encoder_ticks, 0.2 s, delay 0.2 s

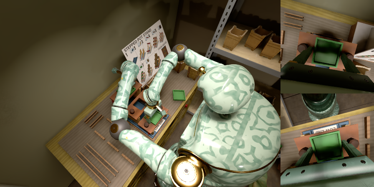R joints 103 11 -107 109 121 -86 121, 355 4 897, -12 0 -99, 0 100 0, 95. L joints 86 5 -64 78 105 -132 -70, 570 2 1007, 26 0 -97, -1 -100 0, 95. Torso joints 296. Base. Camera 148 371 1739, 37 -44 -82, -79 -61 -3
3221,2172,827,3287,3421,1073,3420,95,3023,2103,1320,2939,3239,551,1250,95,296,0,0,2048

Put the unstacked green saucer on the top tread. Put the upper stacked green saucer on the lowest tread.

3230,2177,834,3293,3433,1072,3419,95,3072,2224,1297,3053,3403,510,1357,95,296,0,0,2048
